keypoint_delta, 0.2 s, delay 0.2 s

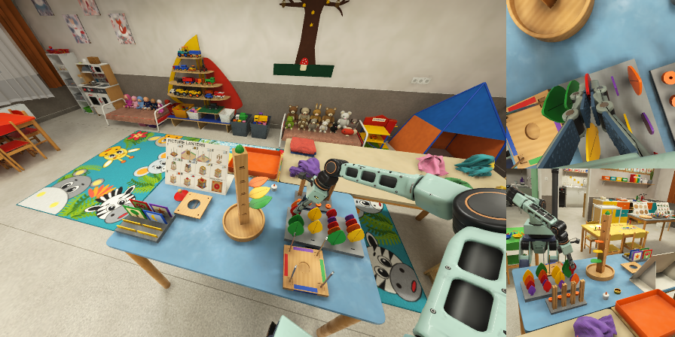R 208 658 485, -36 93 3, 30 8 95, 3. Base. Camera 795, 0 64 77, 100 0 0

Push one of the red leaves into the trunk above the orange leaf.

R496457511460477488462484476 B500500500
